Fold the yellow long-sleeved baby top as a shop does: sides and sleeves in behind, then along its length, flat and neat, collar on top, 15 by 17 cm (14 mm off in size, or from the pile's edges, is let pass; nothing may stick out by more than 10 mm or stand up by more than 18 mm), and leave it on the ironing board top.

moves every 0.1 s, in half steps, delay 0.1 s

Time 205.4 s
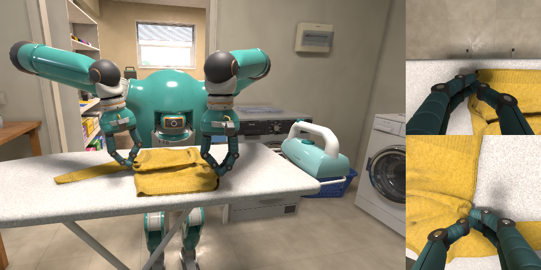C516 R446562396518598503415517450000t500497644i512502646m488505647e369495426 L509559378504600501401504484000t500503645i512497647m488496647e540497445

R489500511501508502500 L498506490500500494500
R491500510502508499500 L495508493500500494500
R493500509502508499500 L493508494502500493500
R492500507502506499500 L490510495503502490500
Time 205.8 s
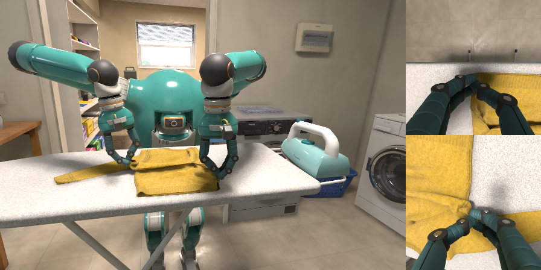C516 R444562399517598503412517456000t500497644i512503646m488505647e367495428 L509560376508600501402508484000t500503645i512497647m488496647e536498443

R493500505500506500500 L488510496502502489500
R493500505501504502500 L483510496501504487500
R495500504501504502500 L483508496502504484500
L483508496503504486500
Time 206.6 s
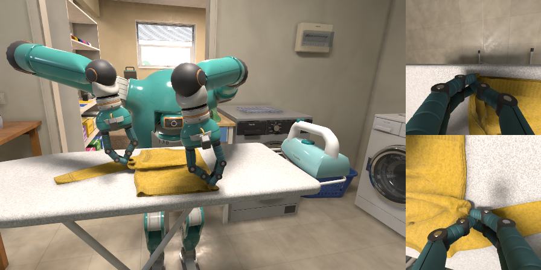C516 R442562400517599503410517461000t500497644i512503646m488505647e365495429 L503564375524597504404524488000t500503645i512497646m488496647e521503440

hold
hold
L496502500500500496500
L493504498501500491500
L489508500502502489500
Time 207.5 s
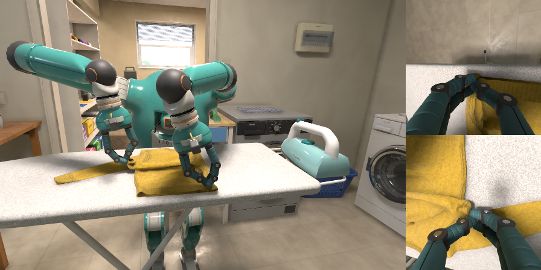C516 R442562400517599503410516461000t500497644i512503646m488505647e365495429 L501565375535594505407535490000t500503645i512497646m488496647e512507440

L491506499502502489500
L494504500
hold
hold
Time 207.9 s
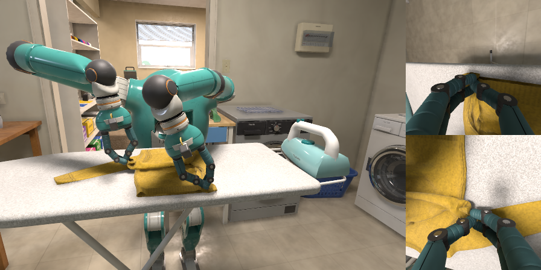C516 R442562400517599503410517461000t500497644i512503646m488505647e365495429 L499566375542591506410542491000t500503645i512497646m488496647e503512440

hold
L500498500501500502500i500520489
L497498499500500504500t500484489i500512493m500514492
L496498500t500502497i500497498m500498497
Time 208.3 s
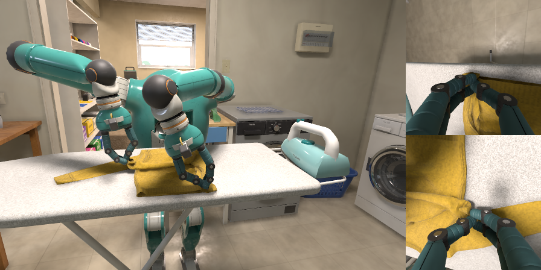C516 R442562400517599503410517461000t500497644i512503646m488505647e365495429 L499566375541591507409542491000t500503645i512497646m488496647e503512440

L493498498500500504500t500515500i500486500m500487499
L491498499500500504500t500517501i500484501m500486500
L493498498500500504500t500514502
L496496500500500504500t500506501i500495501m500495501
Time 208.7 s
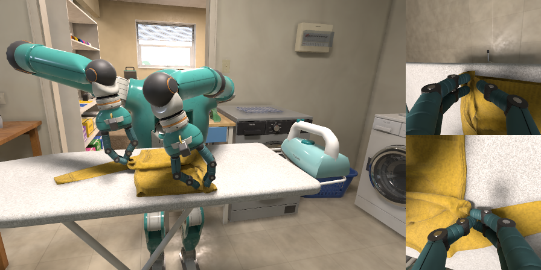C516 R442562400517599503410517461000t500497644i512503646m488505647e365495429 L498566375538592506408539491014t500516645i512485646m488485646e504511440

L496494500498500505500
L496486500498500507500
L496480500499500509500
L497476499498498511500
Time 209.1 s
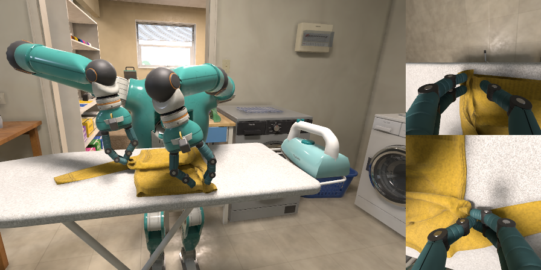C516 R442562400517599503410517461000t500497644i512503646m488505647e365495429 L497564374534594505407534491021t500520645i512482647m488482647e506509440

L500476500497498514500
L503472501498498516500
L503468501498500516500
L502468499498500516500
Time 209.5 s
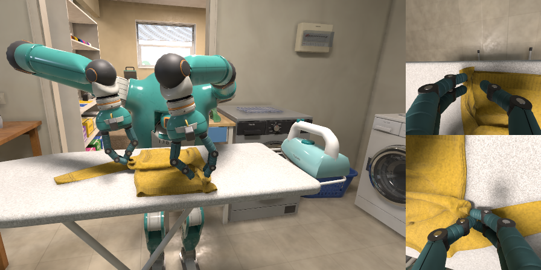C516 R442562400517599503410517461000t500497644i512503646m488505647e365495429 L496558374524597504404524489021t500520645i512482647m488482647e512504440

L505470502498498516500
L512470515498498516500
L524470529498498516500e583450520
L540472549498498516500e607444532
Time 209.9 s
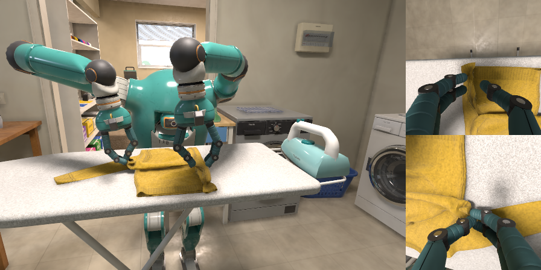C516 R442562400517599503410517461000t500497644i512503646m488505647e365495429 L498552376513599502402513488021t500520645i512482647m488482647e521498442

L551474566499498515500e621448546
L555480577499500515500
L554488580499500515500
L551496577499498515500
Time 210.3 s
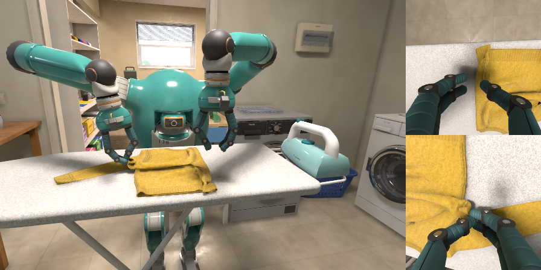C516 R442562400517599503410517461000t500497644i512503646m488505647e365495429 L508547391501600500401501487021t500520645i512482647m488482647e546487451

L548498574498498516500
L545500573499500515500
L544500571499500515500
L541500568499498515500
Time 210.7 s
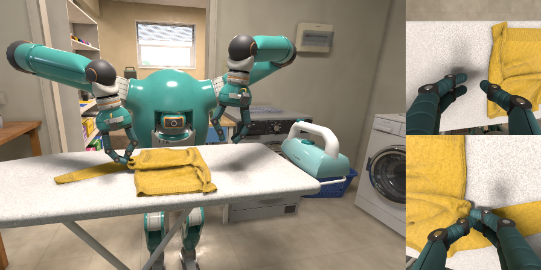C516 R442562400517599503410517461000t500497644i512503646m488505647e365495429 L518547407490599498402490486021t500520645i512482647m488482647e567485465

L537500563499498515500e562506571
L533500558499500513500
L527500548499500513500
L515502528
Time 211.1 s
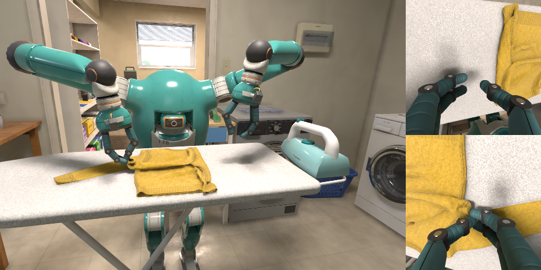C516 R442562400517599503410517461000t500497644i512503646m488505647e365495429 L525546420479598496403479485021t500520645i512482647m488482647e581487481

L505500509501500504500
L500500500
hold
L500500500
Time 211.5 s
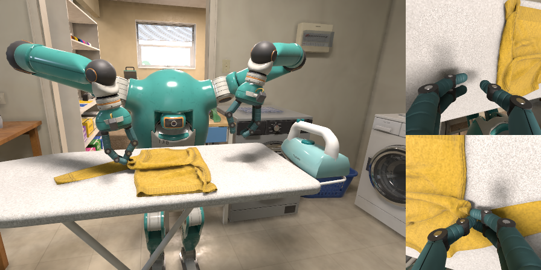C516 R442562400517599503410517461000t500497644i512503646m488505647e365495429 L527547422476597496404476485021t500520645i512482647m488482647e585489485

hold
hold
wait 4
L478502481500500496500t500504500i500496500m500496500
L455502462502500493500t500512500i500487500m500487500
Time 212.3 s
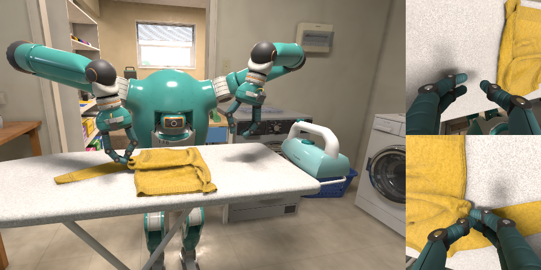C516 R442562400517599503410517461000t500497644i512503646m488505647e365495429 L527547422476597496404476485021t500520645i512482647m488482647e584489485

L439506448502500493500t500514500i500486500m500486500
L435508442501500491500t500510500
L431510439501500491500e425488428
L429514437500500494500e420492430
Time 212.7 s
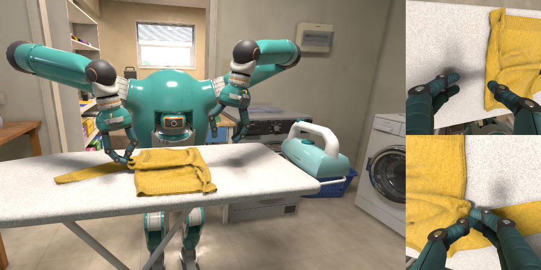C516 R442562400517599503410516461000t500497644i512503646m488505647e365495429 L514548410483598498403483485048t500533645i512468647m488468647e574487471

L427518438500500494500
L428520440501500491500
L431524443501498491500
L435526448499498492500
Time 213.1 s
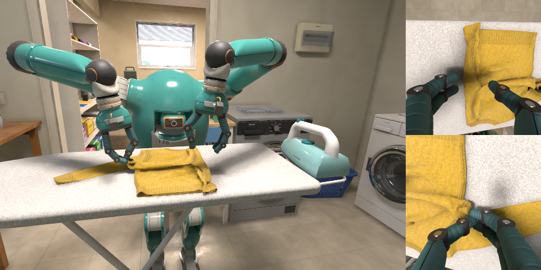C516 R442562400517599503410516461000t500497644i512503646m488505647e365495429 L498552397489599499402489485050t500534645i512467647m488467647e556487456

L441526452499500492500
L445528457500500494500
L447536463500500494500
L451542467499500492500
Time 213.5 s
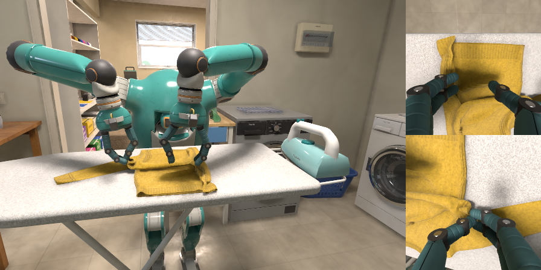C516 R442562400517599503410516461000t500497644i512503646m488505647e365495429 L486558387494600500401494484050t500534645i512467647m488467647e538492446

L465542475501500491500
L479534485502500493500
L491526493
L497520497499500498500
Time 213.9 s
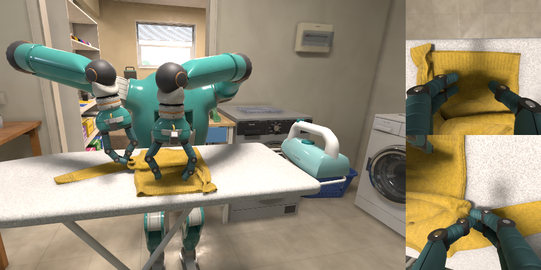C516 R442562400517599503410516461000t500497644i512503646m488505647e365495429 L479565382500600501401500484050t500534645i512467647m488467647e525499442

L500514500
L500510500
L501504497
L500504494
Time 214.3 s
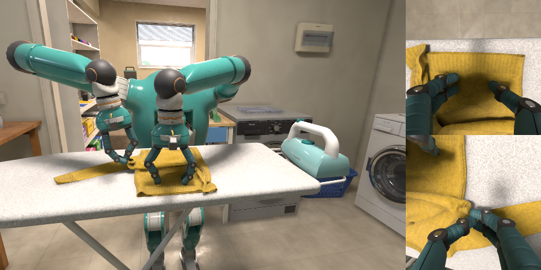C516 R442562400517599503410517461000t500497644i512503646m488505647e365495429 L479569382501600500401501484050t500534645i512467647m488467647e524501441

L502504493
L502502493
L503502490
L501504491i500499500
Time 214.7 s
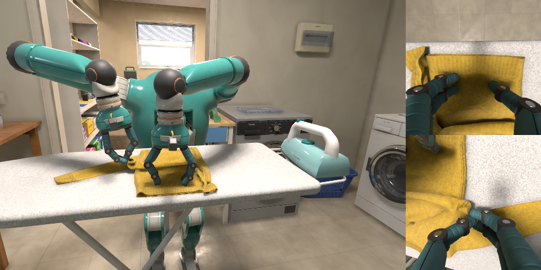C516 R442562400517599503410517461000t500497644i512503646m488505647e365495429 L479569381501600500401501484050t500534645i512467647m488467647e523502441

L502504493
L502502493m500499500
hold
L500502496
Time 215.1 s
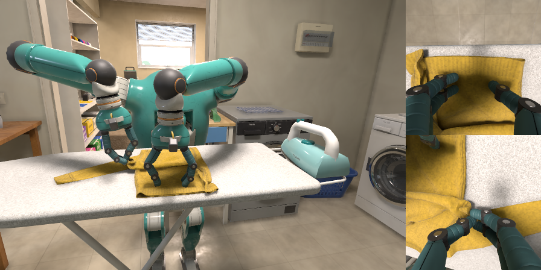C516 R442562400517599503410517461000t500497644i512503646m488505647e365495429 L479569379501600500401501484050t500534645i512467647m488467647e522503440

L501494497
L502486499
L503480501500500504500
L506476504498500507500
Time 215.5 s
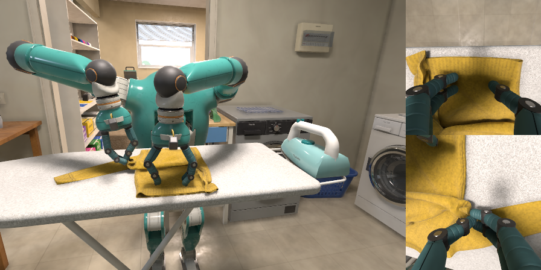C516 R442562400517599503410517461000t500497644i512503646m488505647e365495429 L480567379500600500401500484050t500534645i512467647m488467647e521502441

L514472508498500507500e530474510
L518468512498500507500
L522468517498500507500
L528470522498500507500
